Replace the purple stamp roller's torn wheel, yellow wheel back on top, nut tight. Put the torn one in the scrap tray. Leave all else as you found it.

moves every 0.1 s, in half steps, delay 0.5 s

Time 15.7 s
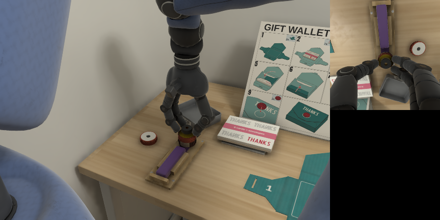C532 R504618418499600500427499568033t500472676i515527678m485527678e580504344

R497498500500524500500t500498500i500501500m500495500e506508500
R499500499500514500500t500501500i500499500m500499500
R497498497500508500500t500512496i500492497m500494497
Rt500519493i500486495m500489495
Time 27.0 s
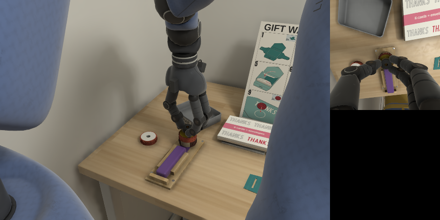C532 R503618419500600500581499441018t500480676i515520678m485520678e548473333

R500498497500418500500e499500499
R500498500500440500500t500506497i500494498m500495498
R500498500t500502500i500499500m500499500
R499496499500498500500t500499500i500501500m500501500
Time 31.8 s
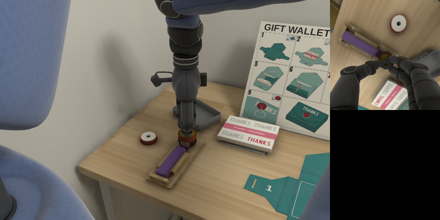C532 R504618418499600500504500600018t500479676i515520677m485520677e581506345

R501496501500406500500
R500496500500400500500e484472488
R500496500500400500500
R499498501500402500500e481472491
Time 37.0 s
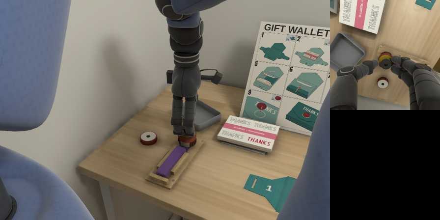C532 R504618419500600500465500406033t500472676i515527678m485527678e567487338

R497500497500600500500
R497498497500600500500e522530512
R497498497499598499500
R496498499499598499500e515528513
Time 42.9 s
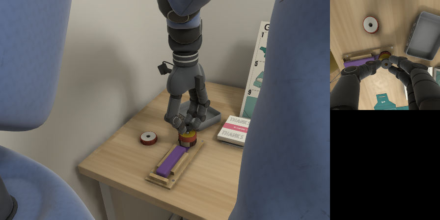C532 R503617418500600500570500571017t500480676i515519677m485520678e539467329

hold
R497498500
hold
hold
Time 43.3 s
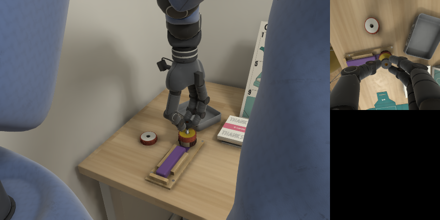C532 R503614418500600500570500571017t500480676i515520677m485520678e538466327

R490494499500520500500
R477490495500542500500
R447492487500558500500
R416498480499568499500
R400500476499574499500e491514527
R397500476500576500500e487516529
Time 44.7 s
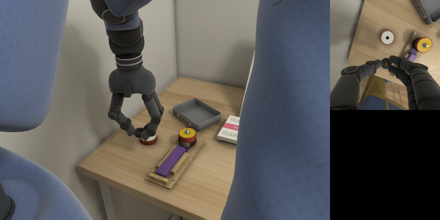C532 R470614410501600500597499477017t500480676i515519677m485520678e537471336

R499514499500500500500
hold
hold
hold
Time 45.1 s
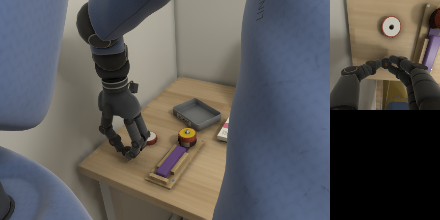C532 R462628408500600500587500450017t500480676i515519677m485520678e535480347

hold
hold
R501498499
hold
hold
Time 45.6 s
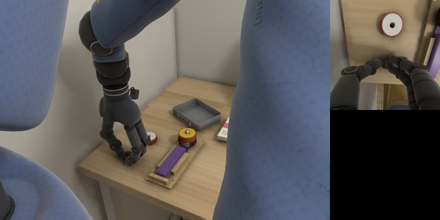C532 R462631408500600500587500450017t500480676i515519677m485520678e535482350

hold
Rt500505498i500495498m500496499
Rt500501500i500499500m500499500
R499496499t500498500i500502500m500502500
Rt500497500i500503500m500503500
Rt500496500i500504500m500504500
Rt500495500i500505500m500505500
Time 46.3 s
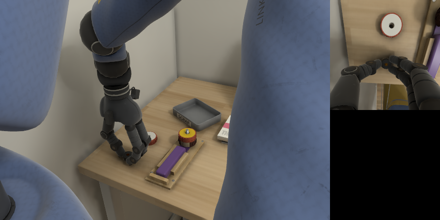C532 R463631408500600500587500450017t500480676i515519677m485520678e536482350

hold
Rt500497500
hold
Ri500501500
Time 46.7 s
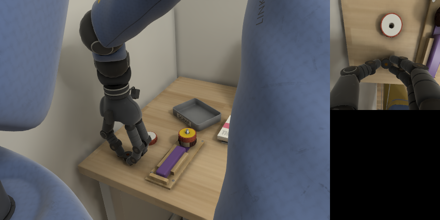C532 R463630408500600500587500450022t500477676i515522678m485522678e536482349

Rt500499500
hold
R499484499t500491500i500509500m500509500
R499458499t500489500i500511500m500512500
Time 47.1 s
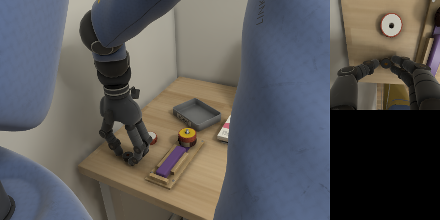C532 R463630408500600500587500450032t500472676i515527678m485527678e536482349

R509434502m500510500
R527420506
R556430513e526468451
R580458519e536480457
R595482524
R599496525
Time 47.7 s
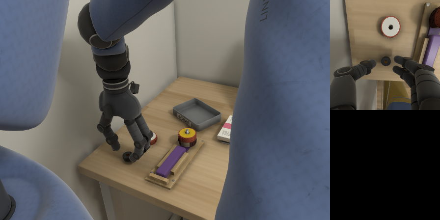C532 R463625408500600500587500450048t500464676i515535678m485535678e536480347

R597498524
R593498523
R580498519e526500486
R560500514
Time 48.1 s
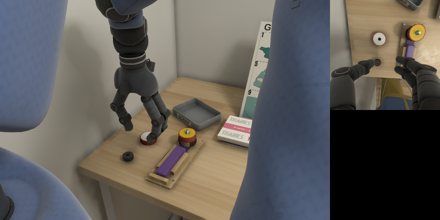C532 R476613412500600500587500450054t500461676i515538678m485538678e542474337

R534502510
hold
hold
R497498500
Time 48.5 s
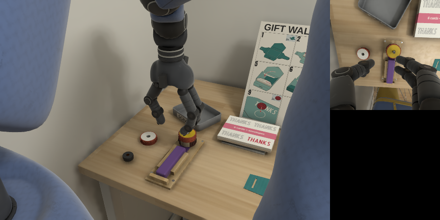C532 R497613417499600499587501450054t500461676i515538678m485538678e552475333

R499498499
hold
hold
hold
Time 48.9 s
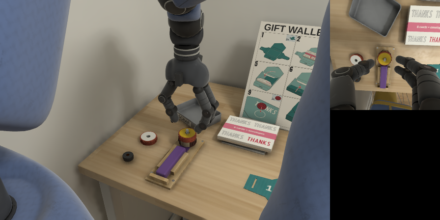C532 R504613419499600500587500450054t500461676i515538678m485538678e555475331

hold
hold
R494498500
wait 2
R497498500
hold
R497502500
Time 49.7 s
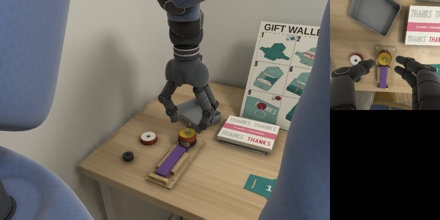C532 R504613419500600500587500450054t500461676i515538678m485538678e555475331

R494520503
R493540505
R494544503
R496534502
R497516500
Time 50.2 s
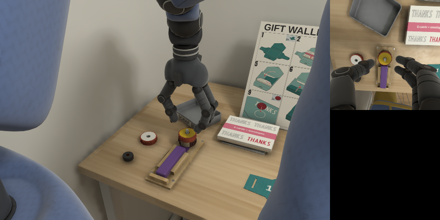C532 R504613419500600500587500450054t500461676i515538678m485538678e555475331

hold
R499498499501500499500
Rt500504500i500496500m500495500
Rt500511500i500489500m500489500
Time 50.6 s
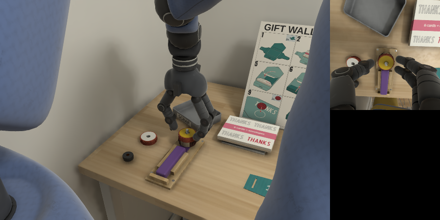C532 R503621420500600499587500450054t500461676i515538678m485538678e555478336

Rt500503500i500498500m500497500
Rt500501500i500498500m500499500
Rt500503499i500498499m500496499
Rt500509498i500493499m500492498
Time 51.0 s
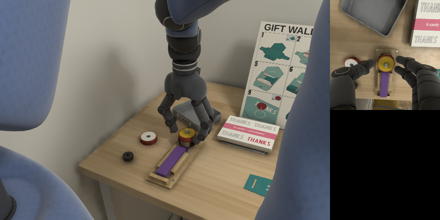C532 R503623419500600500587500450054t500461676i515538678m485538678e555479337

Rt500514497i500489498m500488497
Rm500488497
Rt500513496i500490497m500488497
Rt500513496
hold
Ri500490498
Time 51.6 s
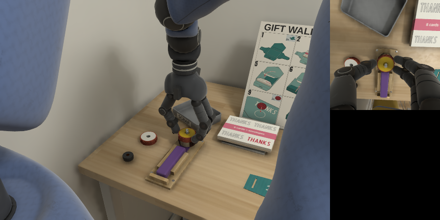C532 R503623419500600500587500450042t500467676i515532678m485532678e555479337

hold
R497496500
R497484500
R497470500
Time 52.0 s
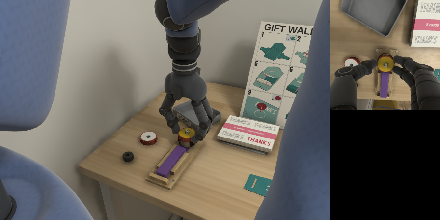C532 R503623419500600500587500450041t500468676i515531678m485532678e555479337

R497458500e493482480
R497452500e490480478
R497466500e497488486
Re500498497
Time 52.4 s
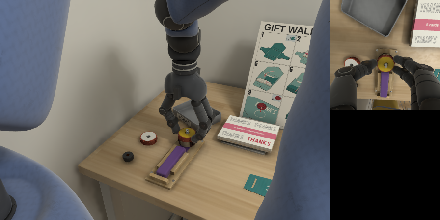C532 R503622419500600500587500450041t500468676i515531678m485532678e555479336

hold
hold
R507494477
R520490451
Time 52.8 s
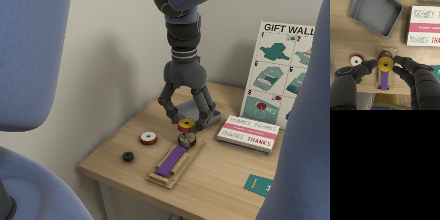C532 R503614420500600500587500450041t500468676i515531678m485532678e554475332

R535492429
R541496416e548486438
R543502412e549486434
R540508415e550492440
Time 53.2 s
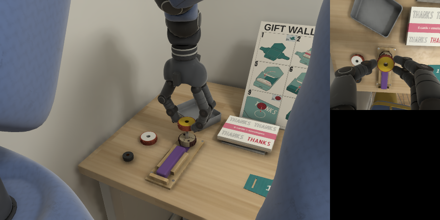C532 R503613419500600500587500450041t500468676i515531678m485532678e554475332

R535532426e546506464
R527556444e539520493
R516566468e528528517
R502560489e517528532
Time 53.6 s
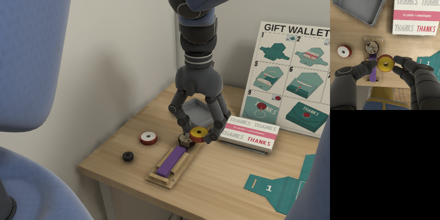C532 R511613403500600501587500450041t500468676i515531678m485532678e562472321

R497546497e509524532
R497528500e507516522
R499512499e506510511
Re503504503
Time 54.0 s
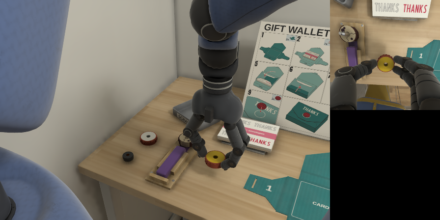C532 R519621389500600501587500450041t500468676i515531678m485532678e572472312

hold
hold
Rt500510497i500492498m500491498
Rt500503499i500497499m500497499
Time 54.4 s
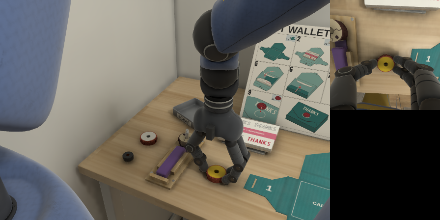C532 R519630389500600500587500450041t500468676i515531678m485532678e574477318

Rt500499500i500501500m500501500
Rt500498500i500502500m500502500
Rt500497500i500503500m500503500
Rt500496500i500504500m500504500
Rt500495500i500505500m500505500
Rm500503500
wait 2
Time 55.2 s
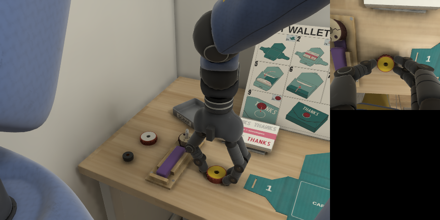C532 R519630388500600500587500450044t500466676i515533678m485533678e574477318

hold
hold
R497492500
R497468500
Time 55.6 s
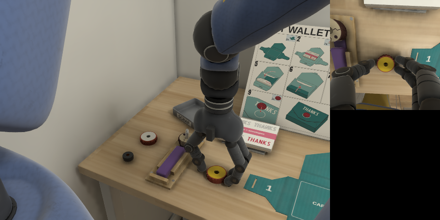C532 R519631388500600500587500450054t500461676i515537678m485538678e574477318

R494442503
R485422522e480470471
R474422546e464472492
R459446571e455488529
R453476590e450506560
R449494597e448516575
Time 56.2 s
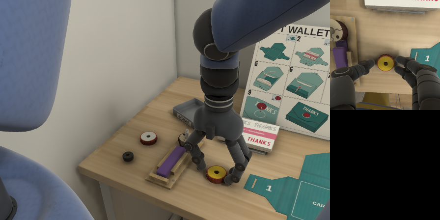C532 R519628389500600500587500450055t500461676i515538678m485538678e574476316

R452498591e451518572
R459500571e462518557
R472502548e476516541
R484502523e490510520
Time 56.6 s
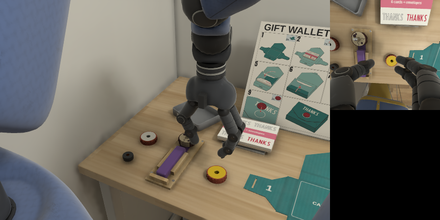C532 R513613400500600500587500450055t500461676i515538678m485538678e563471319

hold
hold
hold
hold
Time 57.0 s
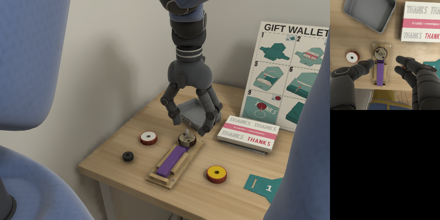C532 R505613416500600499587499450055t500461676i515538678m485538678e555474329

hold
hold
R497518500
R499538501
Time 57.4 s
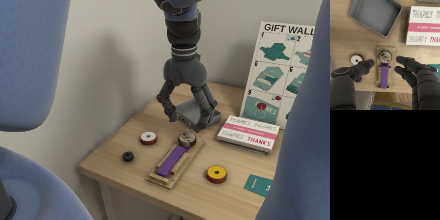C532 R503613419500600500587500450055t500461676i515538678m485538678e554475332

R499550501
R496548502
R496538499
R497526500
R499512499
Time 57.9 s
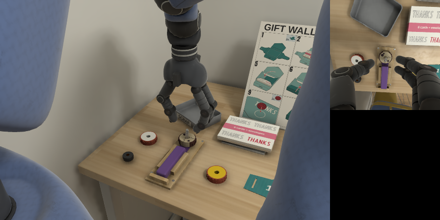C532 R503615419500600500587500450055t500461676i515538678m485538678e554475332

hold
hold
R497498500t500503500i500496500m500496500
Rt500511500i500488500m500489500
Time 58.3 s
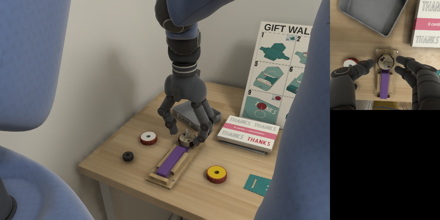C532 R503625419500600500587500450055t500461676i515538678m485538678e556481338

Rt500503500i500498500m500497500
Rt500501500i500498500m500498500
Rt500502499i500498499m500497499
Rt500509498i500493498m500492498
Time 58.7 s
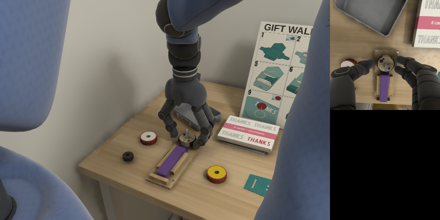C532 R503627419500600500587500450055t500461676i515538678m485538678e556481339

Rt500514497i500489498m500488497
Rt500513497i500489498
Rm500489497
hold
hold
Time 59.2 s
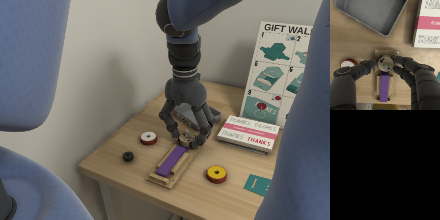C532 R503627419500600500587500450045t500465676i515533678m485533678e556481339

R497488500
R497474500e495488490
R497460500e493480480
R497450500e493478478
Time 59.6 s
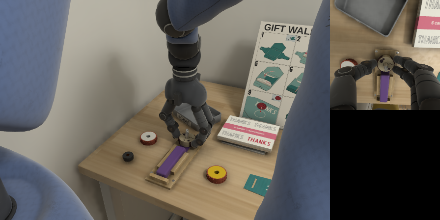C532 R503627419500600500587500450041t500468676i515531678m485532678e556481339

R497448500e496480478
R497454500e496484480
R497474500e498492490
R497490500
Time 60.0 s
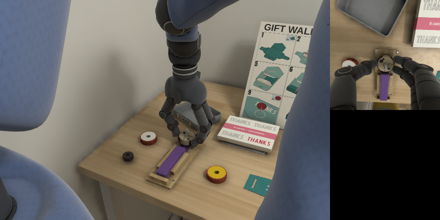C532 R503624419500600500587500450041t500468676i515531678m485532678e556480338

hold
hold
R502494518500512500500
R507490539500522500500
